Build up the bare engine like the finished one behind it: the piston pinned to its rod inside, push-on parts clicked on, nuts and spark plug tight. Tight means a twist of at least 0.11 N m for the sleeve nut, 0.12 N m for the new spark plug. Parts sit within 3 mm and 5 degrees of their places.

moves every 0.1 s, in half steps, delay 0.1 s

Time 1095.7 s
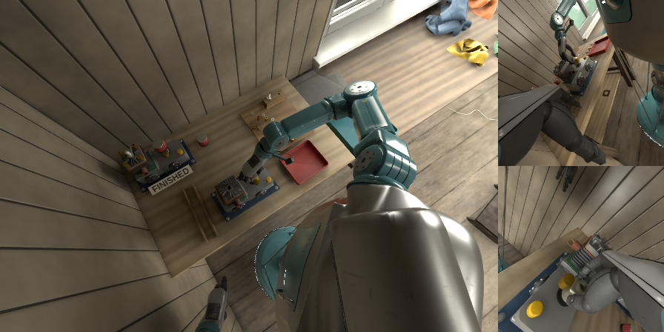C570 R493718320501600499418500443027t517525624i521567625m504567625e577654360 L470706216500600500497500400064t515507624i515400625m507456575e513693153

R500510500
R500510500t503544479
R502508501
R502506501
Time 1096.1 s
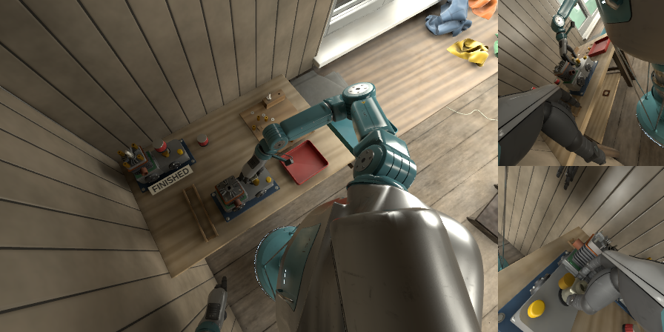C570 R493720319501600499418500443027t516525624i521567625m504567625e576655360 L470706216500600500497500400064t515507624i515400625m507456575e513693153

R502508501
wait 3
R502510504
R502512504
R503516502
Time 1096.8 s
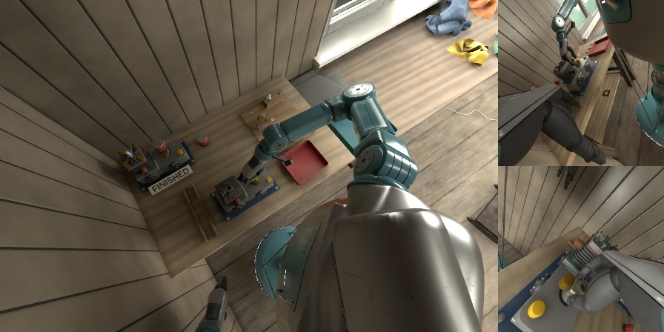C570 R493720319501600499418500443027t516525624i521567625m504567625e576656360 L471706216500600500497500400064t515507624i515400625m507456575e513693153

R503518502
R503520502
R502522504
R502524504
R503524502
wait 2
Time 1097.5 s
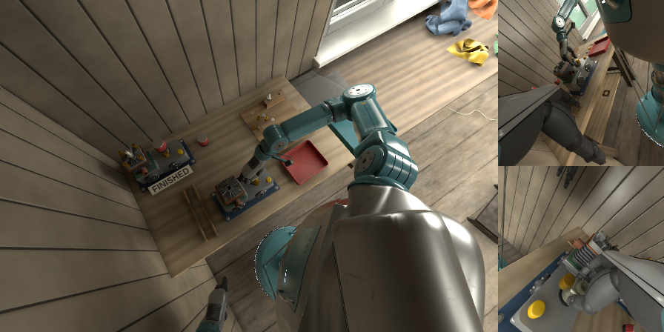C570 R493721319500600499418500443027t515524624i521566625m504567624e576656360 L471706216500600500497500400064t515507624i515400625m507456575e513693153

R503526502
R503528502
R505530504
R503534505
R503536505
R503536505
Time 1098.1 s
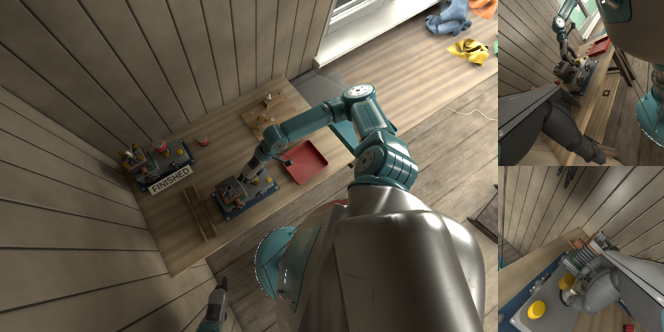C570 R493721319500600499418499443027t515524624i521566625m504566624e576656359 L471706216500600500497500400064t515507624i515400625m507456575e513693153

R503538505
R503540505
R503542505
hold
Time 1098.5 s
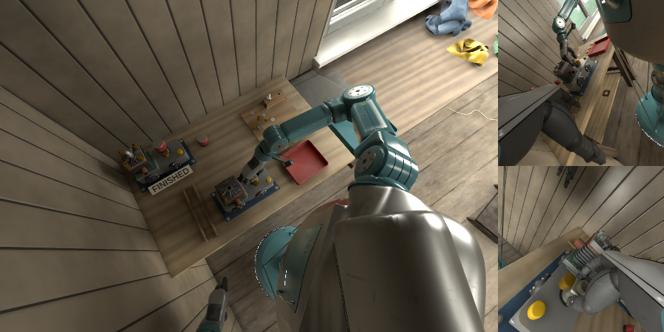C570 R492721319500600499418499443027t515523624i521565624m504565623e576657359 L471706216500600500497500400064t515507624i515400625m507456575e513693153

R505540507
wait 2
R505530507
R505524507
R505520507
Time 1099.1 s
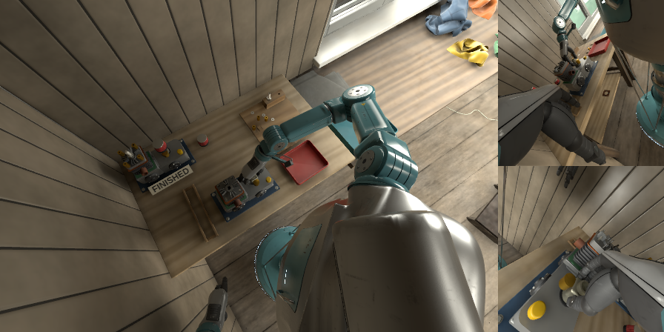C570 R492722319500600499418499443027t515523624i521565624m504565623e576657359 L471706216500600500497500400064t515507624i515400625m507456575e513693153

R505516507
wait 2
R503510502
R502506501
R500502500
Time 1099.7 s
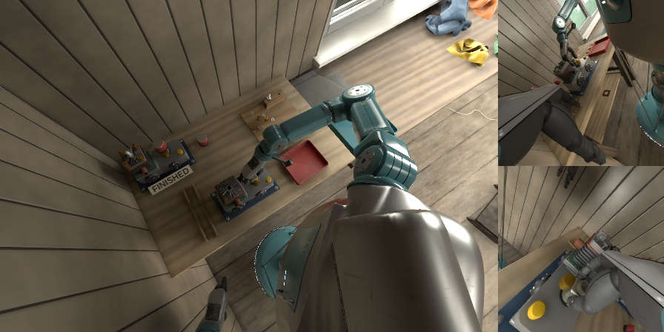C570 R493721319500600498418499443027t515523624i521565624m504566623e576656359 L471706216500600500497500400064t515507624i515400625m507456575e513693153

R501498498
hold
R500498500
hold
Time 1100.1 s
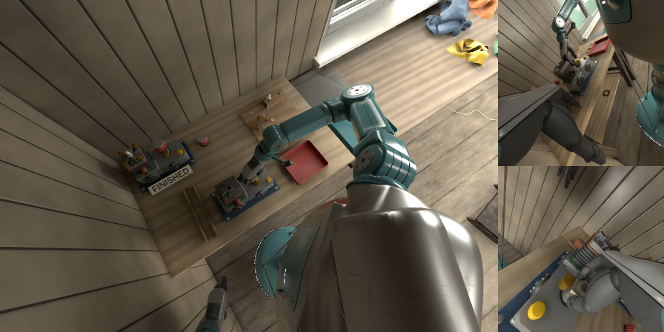C570 R493721319501600498417500443027t515523624i521565624m504566624e576656359 L470706217500600500497500400064t515507624i515400625m507456575e513693153

hold
Rt502525493i499485496m500493498
Rt500501500i500499500m500499500
Rt500499500i500501500m500501500
R500500500t500499500i500502500m500502500
Rt500499500i500502500m500502500
Rt500498500i500502500m500503500
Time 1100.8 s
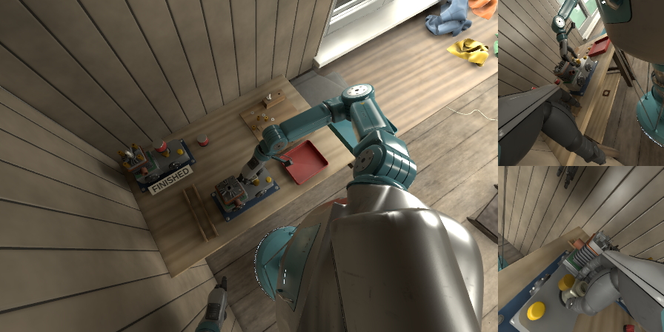C570 R492721319501600499418500443032t515520625i521568625m504568624e576656359 L470706216500600500497500400064t515507624i515400625m507456575e513693153

Rt500493499i500509500m500509500
Ri500510500m500510500
Rt500496500i500507500m500507501
Rt501500500i500503500
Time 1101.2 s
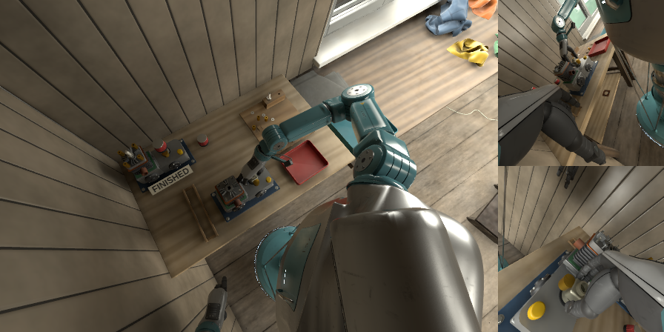C570 R493721319501600499418500443047t515514624i521576625m504577624e576656359 L470706216500600500497500400064t515507624i515400625m507456575e513693153

R500492500
R500478500t500501500
R500454500
R500430500
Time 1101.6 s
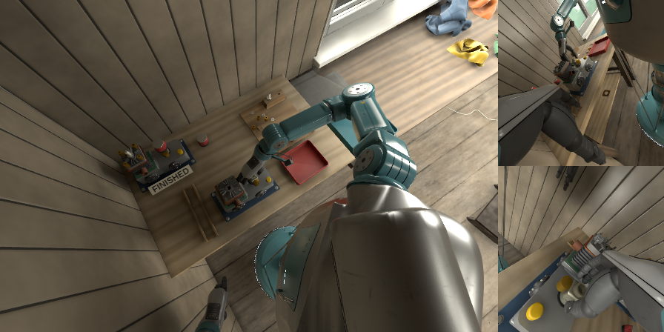C570 R493719319501600499418500443048t515515624i521578625m504578625e576656360 L470706216500600500497500400064t515507624i515400625m507456575e513693153

R500416500
R500414500
R500424500
R500442500
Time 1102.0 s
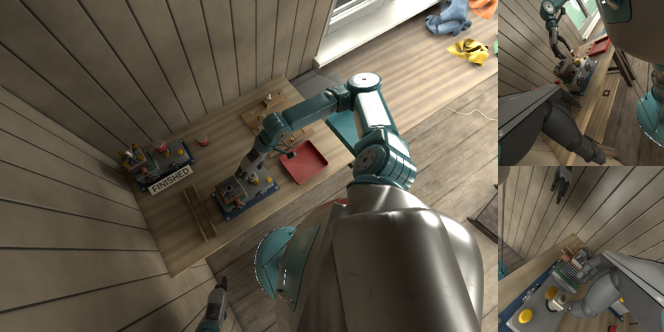C570 R493701319501600499418500443048t515515624i521578625m504578625e576648363 L470706216500600500497500400064t515507624i515400625m507456575e513693153

R500462500
R500478500
hold
R500498500
